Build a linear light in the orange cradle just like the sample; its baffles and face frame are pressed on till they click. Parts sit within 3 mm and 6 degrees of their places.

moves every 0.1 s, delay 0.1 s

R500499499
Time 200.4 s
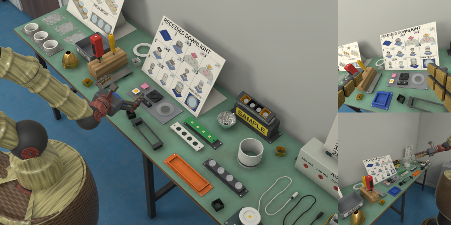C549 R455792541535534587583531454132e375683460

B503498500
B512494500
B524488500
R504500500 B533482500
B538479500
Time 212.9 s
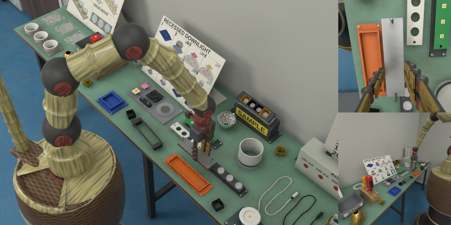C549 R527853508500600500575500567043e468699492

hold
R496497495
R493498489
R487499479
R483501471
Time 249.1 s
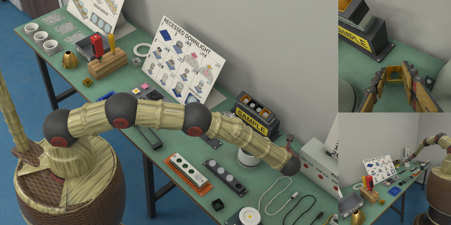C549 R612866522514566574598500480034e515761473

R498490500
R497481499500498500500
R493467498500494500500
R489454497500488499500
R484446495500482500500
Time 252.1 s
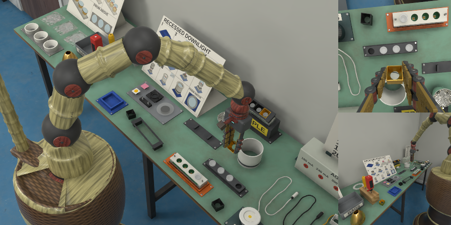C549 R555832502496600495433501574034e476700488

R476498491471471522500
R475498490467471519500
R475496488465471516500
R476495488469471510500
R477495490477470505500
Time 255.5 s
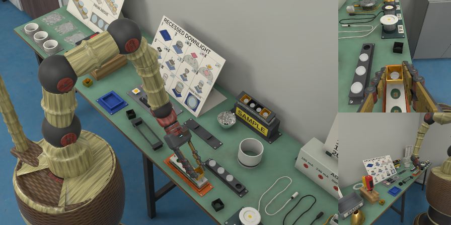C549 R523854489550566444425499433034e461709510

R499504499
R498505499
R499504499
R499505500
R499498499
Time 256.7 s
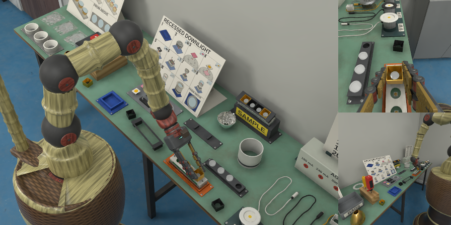C549 R523856489550566444425500433034e462711511

R499509499
R499511499
R499511499
R499510499
R499505499
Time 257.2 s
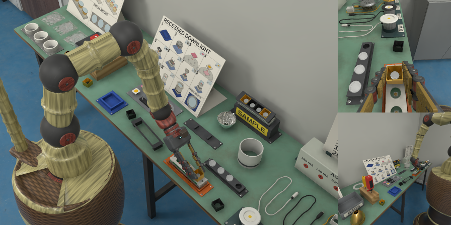C549 R523856489551564442425500434034e463713512

R499500499
R499499499
hold
hold
hold
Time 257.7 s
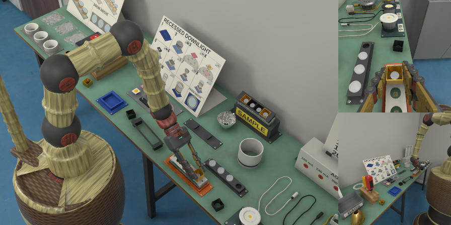C549 R523856489550565443425499434034e462712511

R499498499500500500500
hold
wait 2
R499498500500500500512
hold
hold
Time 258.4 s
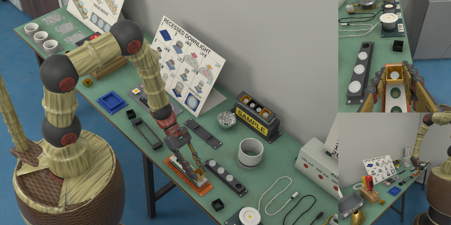C549 R523856489550565443425499433034e462711511

R499499499
hold
hold
hold
hold
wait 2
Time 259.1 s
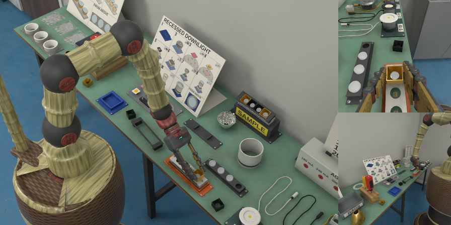C549 R523856489550565443425499433042e462712511

hold
hold
R499496499501500500500
R500491498502500501500
R504483495503501502500
R509475487506503505500
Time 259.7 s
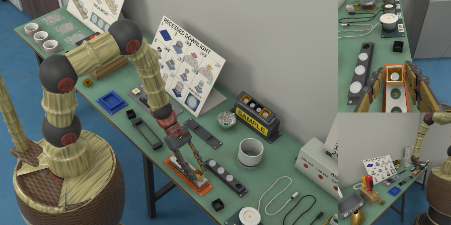C549 R523854488550566444425500433046e462710510

R517473480511505509500
R525480473516508513500
R530490474519509515500
R532497484519509514500
R531499494518508512500
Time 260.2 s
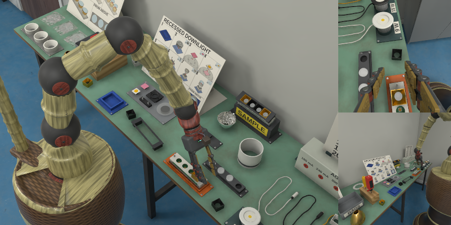C549 R535845477529586459418500443046e464695493

R529500503518508511500
R528501512518507510500
R528503520519507510500
R526509524518507509500
R522516524516506507500
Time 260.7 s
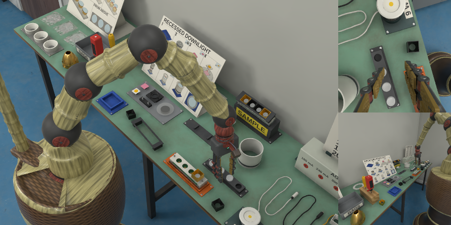C549 R552848483505599489410500456046e483697483

R514517518511504504500
R506512511506502502500
R500505505
R497501502501500500500
hold
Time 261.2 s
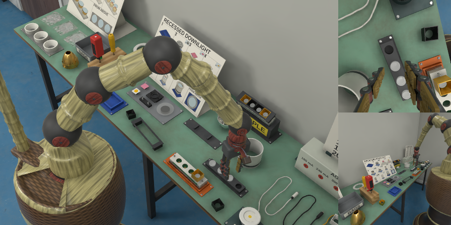C549 R557854488500600500409500459046e490704482

hold
R499498500
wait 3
R498498500
hold
hold
R498502501
R498507501
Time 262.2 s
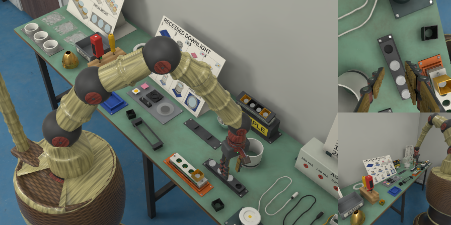C549 R557854489500600500409500459046e490704482

R498514501
R499518500
R498517500
R498511500
R499504500
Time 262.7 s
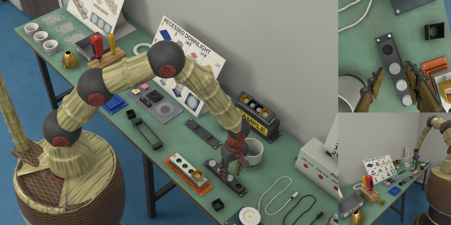C549 R556862489500600500409500459046e493708483

hold
hold
hold
R499498499500500500477
hold
R498498500
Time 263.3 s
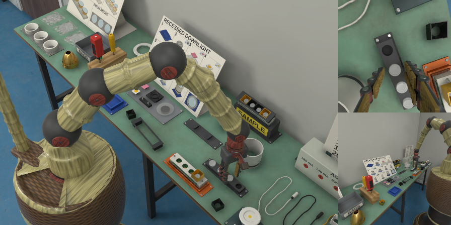C549 R556863489500600500409500459046e494709483

hold
hold
hold
hold
hold
